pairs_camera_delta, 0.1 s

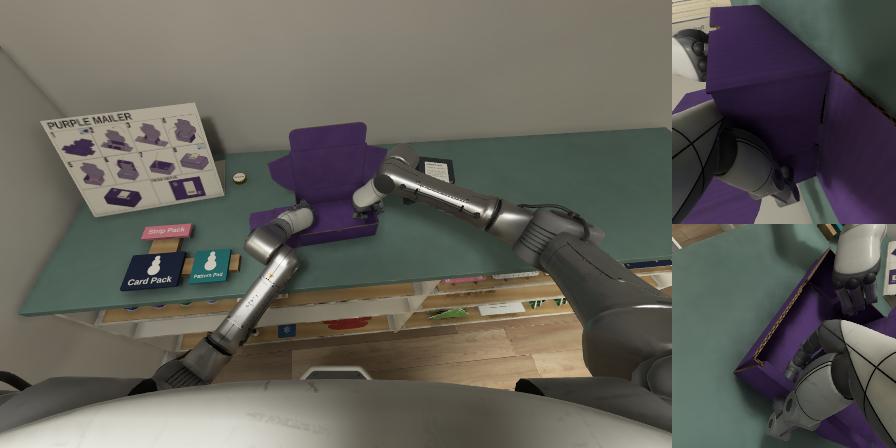R 110 -28 830, 25 38 89, -95 29 14, 6, tips 17 35 121, 19 66 122, 7 48 72, -11 45 65. L -123 -49 839, -25 -45 86, -96 20 -17, 0, tips 18 -42 122, 20 -56 123, 7 -49 67, -11 -46 60. Base. Head 0 55. Camera 704, 0 -57 -82

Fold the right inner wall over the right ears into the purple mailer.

R: position x=+4 y=+3 z=+5 rotation rx=-0.3 ry=+0.1 rz=+0.2 grip=-6 thumb thumb_x=+1 thumb_y=+12 thumb_z=-4 index index_x=+1 index_y=-9 index_z=-3 middle middle_x=+0 middle_y=-1 middle_z=+0 ring ring_x=+0 ring_y=+0 ring_z=-1 | L: position x=-2 y=+2 z=+5 rotation rx=+1.3 ry=-0.2 rz=+0.4 thumb thumb_x=+2 thumb_y=-20 thumb_z=-9 index index_x=+4 index_y=+17 index_z=-11 middle middle_x=+0 middle_y=+0 middle_z=+1 ring ring_x=+0 ring_y=+0 ring_z=+0 | base forward=+0 left=+0 turn_left=+0.0
